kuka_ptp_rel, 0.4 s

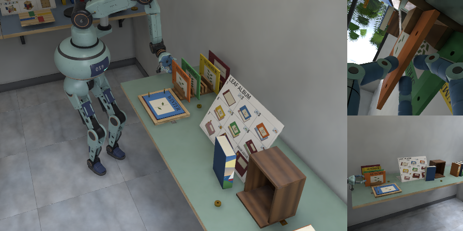R joints -41 60 112 -110 85 86, 500 163 89, 87 -47 -14, 48 88 2, 24, tips 0 -18 147, 18 10 147, -18 10 147. Torso joints 293. Base. Camera 1644 -1312 1198, -49 63 -61, 79 61 0

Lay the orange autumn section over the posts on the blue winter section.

PTP_REL {A1 0.80, A2 0.00, A3 -0.39, A4 -0.76, A5 -0.26, A6 -0.33}
GRIP(0.0)
SET_thumb({thumb_x 0.0, thumb_y 5.8, thumb_z 0.0})
SET_index({index_x -6.5, index_y -3.9, index_z 0.2})
SET_middle({middle_x 6.7, middle_y -4.0, middle_z 0.2})
